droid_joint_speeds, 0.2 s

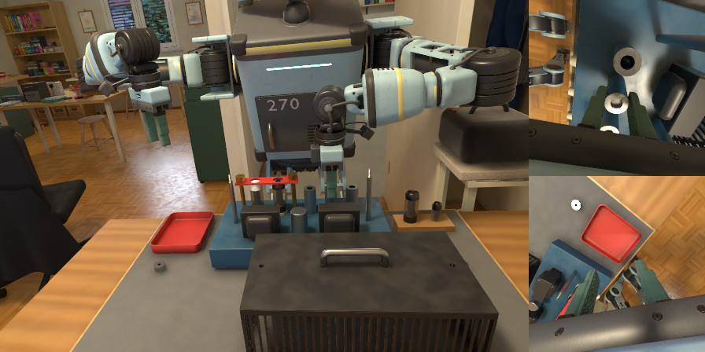R joints 121 75 -77 130 103 -103 -82, 364 -334 464, 0 0 -100, -66 -75 0, 50. L joints 112 26 -97 123 81 -85 7, 365 68 312, 1 1 -100, 100 -1 1, 28. Torso joints 412. Base. Camera 1102 21 691, -90 -14 -41, -11 99 -9

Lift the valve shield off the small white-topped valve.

[-0.03, -0.10, 0.00, 0.07, 0.00, 0.04, 1.02, 0.55, 0.09, 0.01, 0.10, 0.04, 0.14, -0.07, 0.01, 1.00, 0.000, 0.000, 0.000, 0.00]
